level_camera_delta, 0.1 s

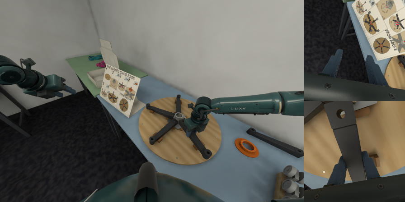R 216 496 313, 0 100 0, 93 0 36, 32. L -396 274 383, -2 79 61, 96 -15 22, 48. Base. Camera 580, 0 64 77, 100 0 0

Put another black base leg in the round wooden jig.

R516499525501495500468 L500500500 B500500500
